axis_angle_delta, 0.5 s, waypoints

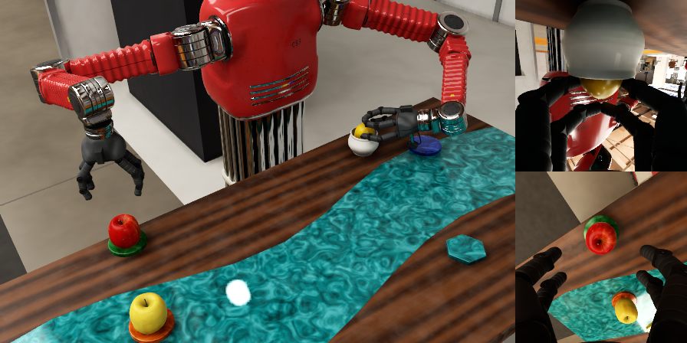R 276 -584 176, 0 0 -100, 49 87 0, 95, tips 19 -56 146, 18 56 147, -18 56 147, -18 -56 147. L 327 146 92, -77 -60 -23, 62 -79 -2, 42, tips 18 29 146, 18 -29 146, -18 -6 140, -18 6 140. Camera 1339 -845 955, -69 42 -59, 55 83 -5

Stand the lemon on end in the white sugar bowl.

right position: 0.0 0.0 0.0; gripper: 9.6; thumb: 0.0 0.0 0.0; index: 0.0 0.0 0.0; middle: 0.0 0.0 0.0; ring: 0.0 0.0 0.0
left position: 0.0 -0.1 0.0; rotation: 0.47 -0.86 0.22 0.3; gripper: 4.6; thumb: 0.0 0.3 0.0; index: 0.0 -0.2 0.0; middle: 0.0 -0.1 0.0; ring: 0.0 0.1 0.0
